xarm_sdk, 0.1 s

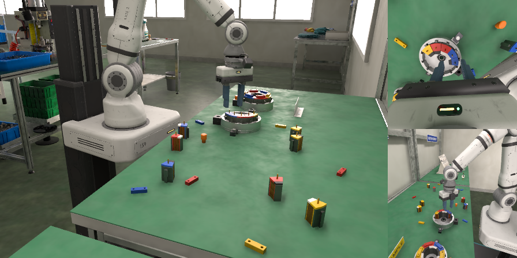R 395 158 91, 0 0 -100, -57 -82 0, 40. Base. Camera 848 -796 389, -50 79 -35, 84 54 1
arm.set_servo_cartesian([395.2, 157.6, 91.2, 179.9, -0.1, -34.6])
arm.set_gripper_position(312)
base.move(0.0, 0.0, 0.0)

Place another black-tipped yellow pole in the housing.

arm.set_servo_cartesian([445.3, 145.5, 92.6, 179.9, -0.1, -33.2])
arm.set_gripper_position(366)
base.move(0.2, 0.0, 0.0)
